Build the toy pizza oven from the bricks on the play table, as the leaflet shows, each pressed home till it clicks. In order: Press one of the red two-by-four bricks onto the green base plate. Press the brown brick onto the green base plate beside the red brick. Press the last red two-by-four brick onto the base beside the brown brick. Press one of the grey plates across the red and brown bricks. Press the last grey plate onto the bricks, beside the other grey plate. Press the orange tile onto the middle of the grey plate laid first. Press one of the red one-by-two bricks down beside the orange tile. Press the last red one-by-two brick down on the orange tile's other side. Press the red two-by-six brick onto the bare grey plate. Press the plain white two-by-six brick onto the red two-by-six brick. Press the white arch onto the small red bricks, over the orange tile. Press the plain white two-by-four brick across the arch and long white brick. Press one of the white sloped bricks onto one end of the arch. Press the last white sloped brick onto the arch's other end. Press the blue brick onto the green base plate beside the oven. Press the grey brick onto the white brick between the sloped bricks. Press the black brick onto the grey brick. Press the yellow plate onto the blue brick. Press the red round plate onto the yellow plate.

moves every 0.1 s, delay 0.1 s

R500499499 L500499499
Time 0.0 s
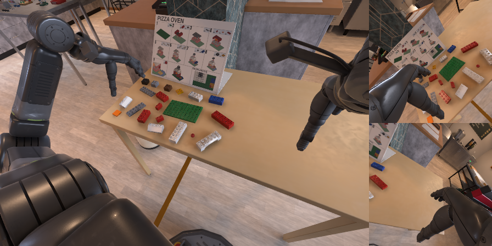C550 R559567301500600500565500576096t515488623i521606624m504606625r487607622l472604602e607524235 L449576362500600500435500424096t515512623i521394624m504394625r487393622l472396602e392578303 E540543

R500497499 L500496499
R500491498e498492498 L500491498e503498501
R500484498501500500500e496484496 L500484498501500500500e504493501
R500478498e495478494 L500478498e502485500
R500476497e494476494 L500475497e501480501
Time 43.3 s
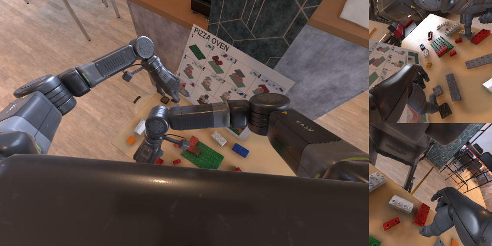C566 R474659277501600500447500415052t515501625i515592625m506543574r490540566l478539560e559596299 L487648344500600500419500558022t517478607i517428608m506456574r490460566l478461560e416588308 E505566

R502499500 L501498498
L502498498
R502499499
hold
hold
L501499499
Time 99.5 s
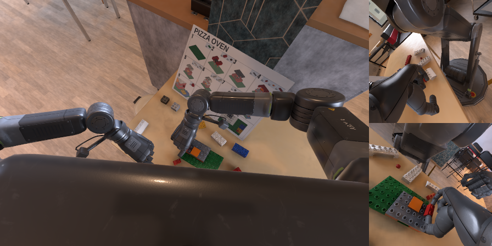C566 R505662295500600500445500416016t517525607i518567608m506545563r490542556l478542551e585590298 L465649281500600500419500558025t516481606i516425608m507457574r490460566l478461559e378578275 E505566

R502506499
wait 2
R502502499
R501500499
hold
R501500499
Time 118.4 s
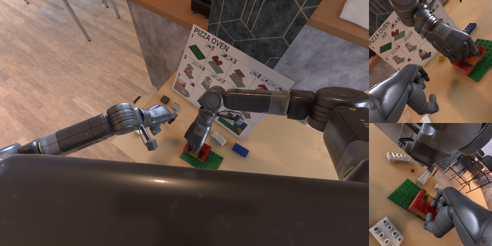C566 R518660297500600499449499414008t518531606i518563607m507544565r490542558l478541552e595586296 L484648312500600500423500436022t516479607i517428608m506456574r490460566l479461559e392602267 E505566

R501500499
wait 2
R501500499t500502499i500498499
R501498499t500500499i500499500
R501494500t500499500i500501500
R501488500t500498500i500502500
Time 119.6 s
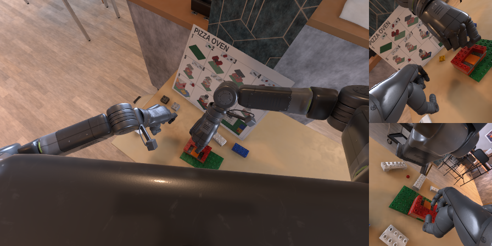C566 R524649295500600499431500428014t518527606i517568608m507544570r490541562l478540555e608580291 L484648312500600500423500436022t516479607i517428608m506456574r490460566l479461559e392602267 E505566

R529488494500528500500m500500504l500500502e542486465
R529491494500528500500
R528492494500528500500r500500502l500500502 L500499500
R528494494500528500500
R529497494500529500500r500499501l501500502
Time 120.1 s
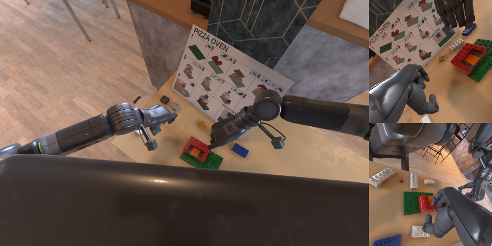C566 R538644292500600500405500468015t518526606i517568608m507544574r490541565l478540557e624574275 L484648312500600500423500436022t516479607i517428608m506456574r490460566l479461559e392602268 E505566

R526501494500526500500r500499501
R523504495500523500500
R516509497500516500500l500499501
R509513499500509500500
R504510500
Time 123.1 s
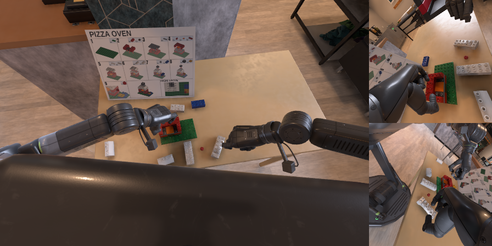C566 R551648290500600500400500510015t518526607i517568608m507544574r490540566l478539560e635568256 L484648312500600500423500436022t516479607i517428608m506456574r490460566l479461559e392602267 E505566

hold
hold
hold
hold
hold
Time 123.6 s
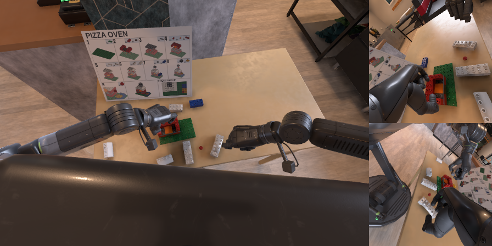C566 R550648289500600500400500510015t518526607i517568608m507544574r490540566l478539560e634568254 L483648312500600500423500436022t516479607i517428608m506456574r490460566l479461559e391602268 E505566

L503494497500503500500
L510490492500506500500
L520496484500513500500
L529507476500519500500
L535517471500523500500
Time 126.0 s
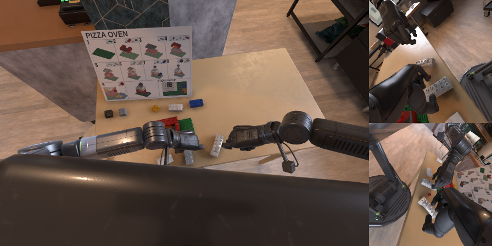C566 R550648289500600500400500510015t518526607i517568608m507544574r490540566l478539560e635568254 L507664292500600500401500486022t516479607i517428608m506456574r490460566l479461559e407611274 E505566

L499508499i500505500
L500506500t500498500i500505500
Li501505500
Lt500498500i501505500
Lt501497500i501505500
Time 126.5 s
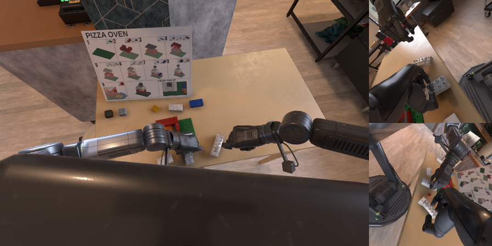C566 R550648289500600500400500510015t518526607i517568608m507544574r490540566l478539560e635568254 L507667291500600499401500485012t517473607i518436608m507456574r490460566l479461559e407612273 E505566

Lt500496500i500505500
L499500501t500499500i500501500
Lt500498498i500503498m500500499r500500499
Lt500497498i501504498m500500497r500500497l500500498
L499499500t500498499i500503499l500500497
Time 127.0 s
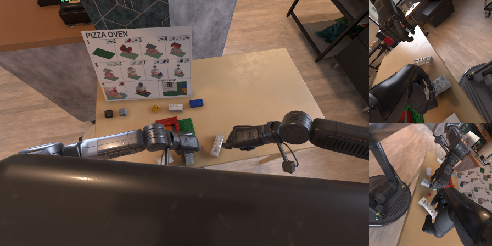C566 R550648289500600500400500510015t518526607i517568608m507544574r490540566l478539560e635568254 L507667292500600500401500485008t517471607i518439608m507456573r490460566l479461559e407612273 E505566

L499495500m500500497r500500497
L500491500m500500497r500499498l500499498
L500486501i501504498r500499498
L499483501
L499488500
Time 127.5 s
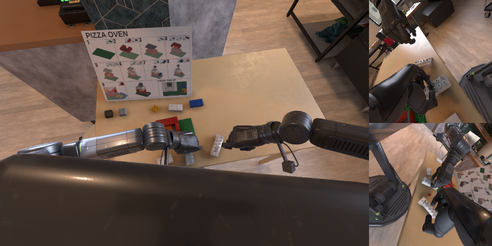C566 R550648289500600500400500510015t518526607i517568608m507544574r490540566l478539560e635568254 L507664291501600500401500485008t517471607i518439609m507456569r490459562l479460556e407611273 E505566

L500495500
hold
hold
L496491504500495500500
L493482508500489500500
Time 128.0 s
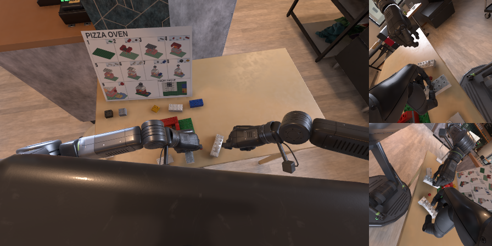C566 R550648289500600500400500510015t518526607i517568608m507544574r490540566l478539560e635568254 L507661291500600500401500485008t517471607i518439609m507456569r490459561l479460556e406611274 E505566

L490478512500482500500
L487479516500476500500
L485482519500472500500
L485484520500471500500
L485486520500470500500t500498499m500500499r499499499l500500499
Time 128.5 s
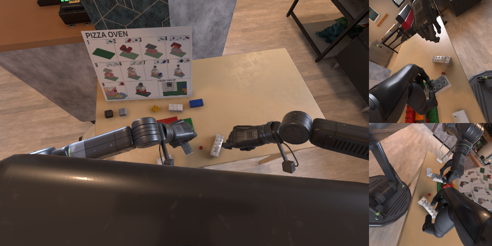C566 R550648289500600500400500510015t518526607i517568608m507544574r490540566l478539560e635568254 L501650300501600500416500446008t517471607i518439609m507456569r490459561l479460556e405613266 E505566

L484488520500470501500l500499499
L484490520500470501500t500497498i500505498m500500498r500499498l500499498
L484491520501470500500m500499498
L484493520501471500500m500499498r500500498l500500498e517510492
L484495520500471500500i501506497m500500498e520510495
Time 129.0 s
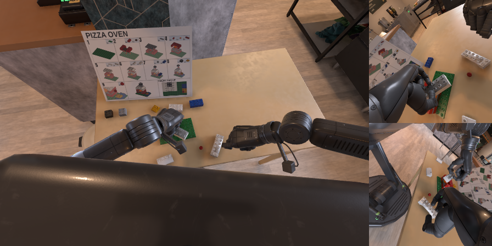C566 R550648289500600500400500510015t518526607i517568608m507544574r490540566l478539560e635568254 L493645309501600500452501412008t518470607i518439609m507456567r490458559l478459554e410617259 E505566

L485499520500470501500e523511495
L485502520500470501500
L486508519500473501500
L488514516500477500500
L491519510501485500500t500498498i501505497r500499499
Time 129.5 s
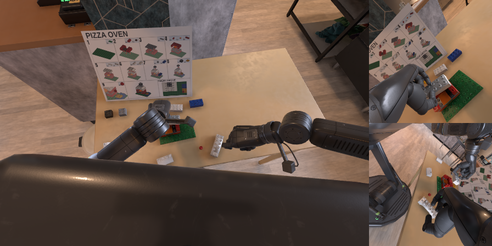C566 R550648289500600500400500510015t518526607i517568608m507544574r490540566l478539560e634568254 L485645320501600500504500400008t518470607i518439609m507456565r490458558l478459553e421622256 E505566

L495520505501493501500t500499498r500499500
L498513501t500499499i501504498m500500501r500500501l501500501
L499504501500500500500m500500502
Lr500501502l501500502
Lm500500502
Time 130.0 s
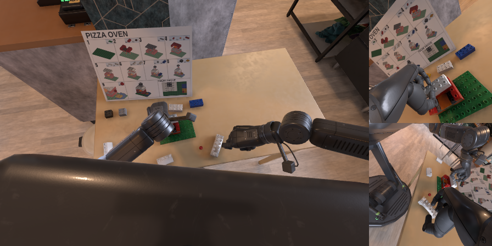C566 R550648289500600500400500510015t518526607i517568608m507544574r490540566l478539560e634568254 L483653322500600501518501402008t518470607i518439609m507456566r490458559l479459553e424624253 E505566

hold
L500500501
L501500502500501500500
L501501502
L500503501
L499504500
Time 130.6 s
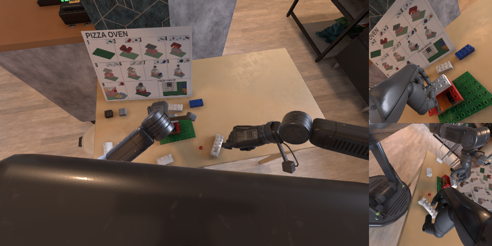C566 R550648289500600500400500510015t518526607i517568608m507544574r490540566l478539560e634568254 L484653323500600501517501402008t518470607i518439609m507456568r490459560l479459555e424624254 E505566

L499503500
hold
hold
L499506500
L498511499499500500500i501505498
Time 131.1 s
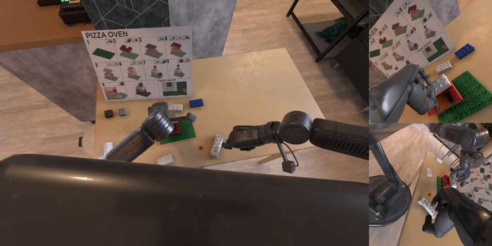C566 R550648289500600500400500510015t518526607i517568608m507544574r490540566l478539560e634568255 L484654323500600502517501402008t518470607i518439608m507456568r490459560l479459555e424624253 E505566

L498514498498500501500t500498499i501505498m500500499r500500499l500500499
L497517497497500502500t500497498m500500498r500499498
L497519497495500501500t500497499l500500498
L497520497494500501500m500500498r500499498
L497518497499500502500l500499499
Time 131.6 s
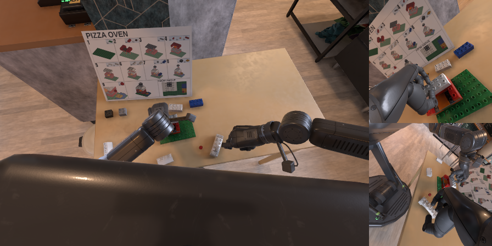C566 R550649290500600500400500510015t518526607i517568608m507544574r490540566l478539560e634568255 L483656323501600500517499402008t518469605i518437606m507456566r490458558l478459553e424624254 E505566

L497518496503500503500e494499493
L497518497500500502500
L497517498494500501500
L497512499495500500500
L498507500498500500500
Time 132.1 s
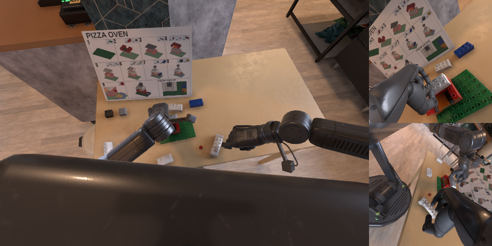C566 R550649290500600500400500510015t518526607i517568608m507544574r490540566l478539560e634568256 L483656323500600501517501402008t518469605i518437606m507456565r490458558l478459552e423623254 E505566

L498502500
L499499501500500500500
hold
L499500500
hold
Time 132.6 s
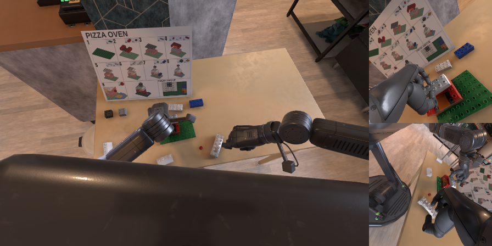C566 R550648289500600500400500510015t518526607i517568608m507544574r490540566l478539560e634568254 L483655323501600501517501402008t518470607i518439608m507456565r490458558l478459552e423623253 E505566

Lt499499498i500504498m500500501r500500501l501501501
Lm500500502r500501502
Ll501501502
Lt500498499m500500502
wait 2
R495497504500503500500t499495500i500504500 Lt500499499i500502499
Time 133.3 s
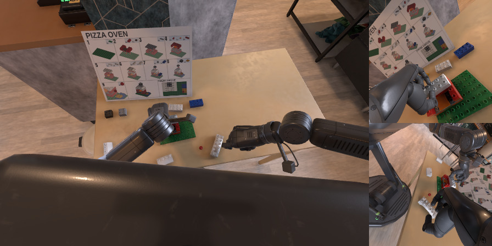C566 R550648289500600500400500510015t518526607i517568608m507544574r490540566l478539560e634568254 L483655322501600501517501401008t518470607i518439608m507456568r490458560l479460554e423623253 E505566

R489496507500506500500 L499498501t500501500i500501500m500500499
R482507512500511500500 L499494501t500502500i500499500
R477521516500515500500 L498489502t500502500i500498500
R476528516500515500500 L495484504500501500500t500503500i500495500m500500501r500500501
R479529514501513500500 L489480509500503500500t499508500i499490499m500500504r500501503l500500502
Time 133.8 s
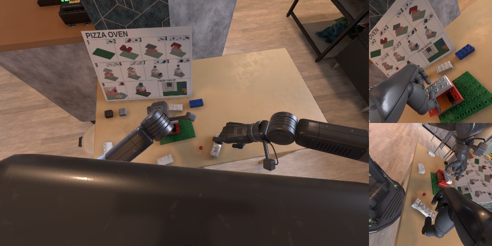C566 R542654295500600499404500527021t517522607i517572608m507544574r490540566l478539560e631574258 L483652323501600501517501401010t518472607i518437608m507456567r490458560l479460554e424623254 E505566

R486525509501509500500 L477480519499505500500t499506501m500500506r500501504l500501504
R494518505500505500500 L466483529499508500500t499504500i499494500r500501504l500501504e469486520
R498510502 L459488535500510500500m500500503e461480519
L456494537500510500500m500500502r500500502l500500502e461477515
L459501535500509500500
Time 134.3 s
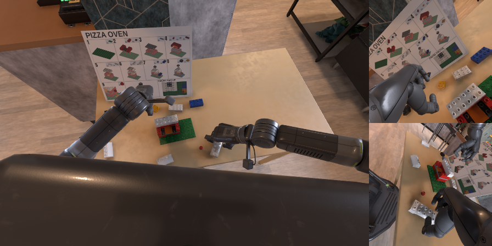C566 R538664298500600500408500538021t517522607i517572608m507544574r490540566l478539560e625585260 L465643338500600500502500400022t517479607i517428608m507456573r490460565l479461559e408615263 E505566

L465506530500508500500
L476511520500505500500
L487513511500502500500
L495510504500501500500
hold
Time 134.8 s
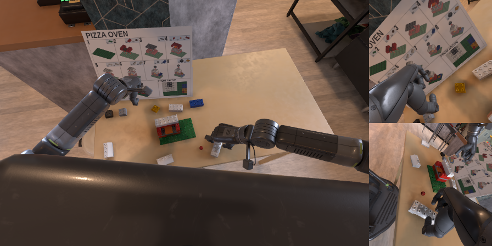C566 R538664298500600500408500538021t517522607i517572608m507544574r490540566l478539560e625585260 L454648348500600500494500400022t517479607i517428608m507456574r490460566l479461560e401610265 E505566

hold
hold
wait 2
R499500501 L502499500
hold
L501499500
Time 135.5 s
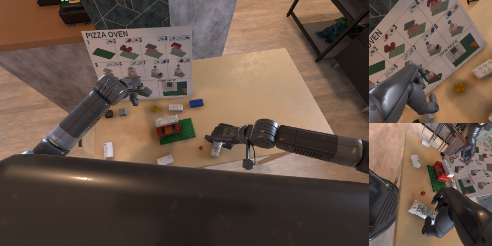C566 R538664298500600500408500538021t517522607i517572608m507544574r490540566l478539560e625585260 L455648348500600500494500400022t517479607i517428608m507456574r490460566l479461560e401610265 E505566

hold
hold
R500504500501500500500t500505500i500495500
R501509500
R501510500i500495500
R500508500i501495500
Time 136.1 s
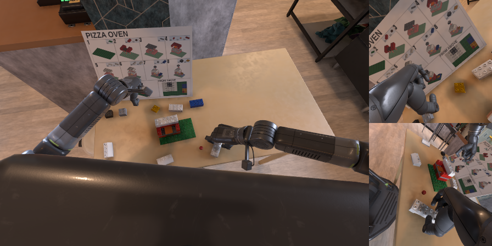C566 R538666298500600501408500538015t517526607i517568608m507544574r490540566l478539560e625586260 L455648348500600500494500400022t517479607i517428608m507456574r490460566l479461560e401610265 E505566

Rt501502500i501495500
Ri501495500
Rt500503500i500495500
Rt500504500i500495500
Rt500503500i501495500
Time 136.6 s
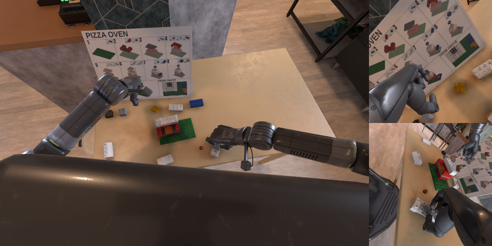C566 R538668298500600501407500538009t517529607i518561609m507544574r490540566l478539560e624587260 L455648348500600500494500400022t517479607i517428608m507456574r490460566l479461560e401610265 E505566

R500500501t500501499i500498499
Rt501503497i501496497m500500497r500500497l501501498
R500500500i500497497
R500496500m500500497r500500497l501500497
R500491500m500500497r500500497l500500498
R500485500t499502499m500500497l500500498
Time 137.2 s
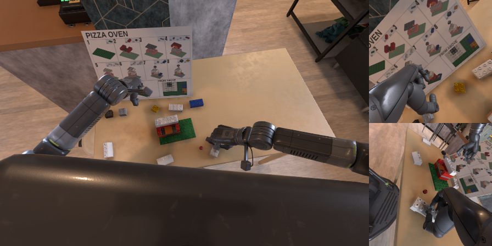C566 R538667298500600501408500538008t518530606i518561608m507544571r490540563l479539557e625586260 L455648348500600500494500400022t517479607i517428608m507456574r490460566l479461560e401610265 E505566

R500482500m500500497r500500497l500500498
R500487500
Rm500500497r500501498l500501498
hold
hold
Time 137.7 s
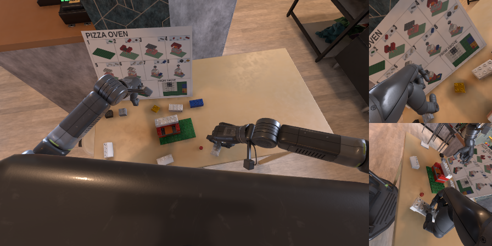C566 R538661298500600501408500538008t518530607i518561608m507544567r490540560l479540554e626584260 L455648348500600500494500400022t517479607i517428608m507456574r490460566l479461560e401610265 E505566

R495491503500503500500r499501499l500501499
R487481504500507500500
R474476506500512500500
R463475510500518500500
R453476514500524500500
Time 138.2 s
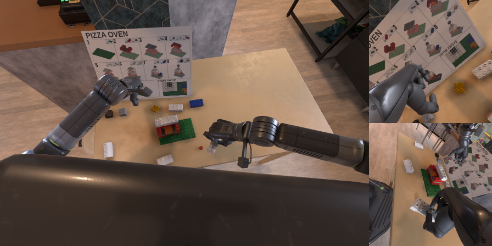C566 R532655300500600501412500547008t518530607i518561608m507544566r490542558l478541553e624588260 L455648348500600500494500400022t517479607i517428608m507456574r490460566l479461560e401610265 E505566

R449479515501527499500i501495498e448545518
R447482515501528499500m500501499r500501499e437545520
R447485516501529500500e428541518
R447490516501528500500e423535514
R449495515501527499500e422525510
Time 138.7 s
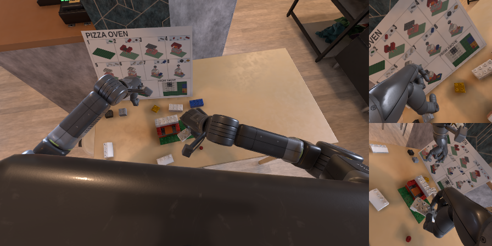C566 R503644309501600501448500586008t518530607i518561608m507545565r490543558l478541553e587613271 L455648348500600500494500400022t517479607i517428608m507456574r490460566l479461560e401610265 E505566

R460505510500521499500
R472513507501514500500
R487519504501507500500
R497519501
R501513500
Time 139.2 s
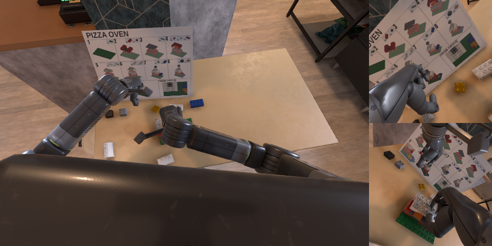C566 R488650314502600501474500597009t518530607i518561608m507545565r490543558l478541553e569619270 L455649348500600500494500400022t517479607i517428608m507456574r490460566l479461560e402610265 E505566

R501505499500500500500
hold
hold
R500500502500500501500
R500502503
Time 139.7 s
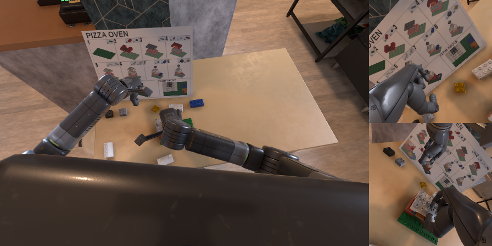C566 R488652313502600501474500597009t518530607i518561608m507545565r490543558l478541553e569619269 L455649348500600500494500400022t517479607i517428608m507456574r490460566l479461560e401610265 E505566

R500502503500500501500
R500502502
R500502501
R500502500
R501503500
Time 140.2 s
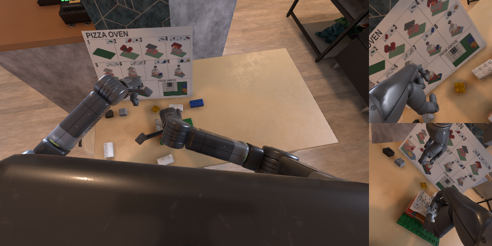C566 R487654314501600501475499597009t518530607i518561608m507545565r490543558l478541553e569619269 L455649348500600500494500400022t517479607i517428608m507456574r490460566l479461560e401610265 E505566

R501503500
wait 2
R501500500t499501499i500497499
R501498500t500500501i500499500
R501494500t500499500i500501500
R501491500t500498500i500502500
